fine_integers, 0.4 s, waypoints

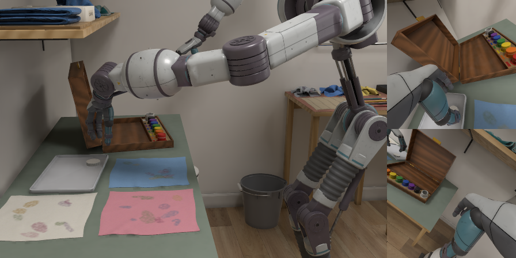R 519 -528 210, -1 0 -100, 100 9 -1, 62, tips 21 2 153, 21 114 155, 8 55 93. L 875 143 96, 0 0 -100, -51 86 0, 62, tips 21 -17 153, 30 -99 155, 6 -99 154. Base. Camera 712 1601 553, -10 -95 -29, -99 11 0
51856,-52799,21002,-21199,-23129,67,6186,2101,197,15339,2133,11382,15468,846,5464,9305,87487,14272,9566,-8239,30308,-28,6181,2103,-1707,15324,2999,-9926,15465,563,-9930,15439,0,0,0

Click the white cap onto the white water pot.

51848,-52825,20979,-21189,-23123,53,6193,2139,144,15329,2134,11448,15461,847,5466,9316,90413,16579,6008,-6832,30587,105,6223,2107,-1716,15323,2999,-9896,15468,566,-9904,15439,-5,-1,0
